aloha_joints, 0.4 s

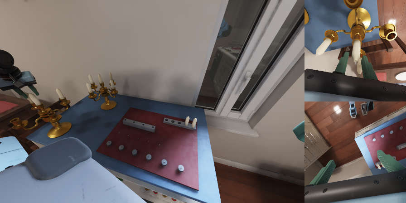R joints 139 34 -67 109 128 -115 89, 335 -146 479, 0 0 -100, 0 100 0, 110. L joints 78 111 -57 73 88 -79 39, 238 835 295, 10 32 -94, -95 31 0, 33. Torso joints 447. Base. Head 30 36. Camera 166 44 585, 70 40 -59, 50 -87 0
[1.365, 1.935, -0.986, 1.273, 1.537, -1.386, 0.673, 0.30, 2.432, 0.594, -1.166, 1.899, 2.226, -2.016, 1.546, 1.00, 0.447, 0.000, 0.000, 0.000, 0.525, 0.635]

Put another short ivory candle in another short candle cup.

[1.326, 1.930, -0.813, 1.367, 1.519, -1.527, 0.693, 0.30, 2.434, 0.594, -1.165, 1.897, 2.226, -2.017, 1.546, 1.00, 0.446, 0.000, 0.000, 0.000, 0.525, 0.635]
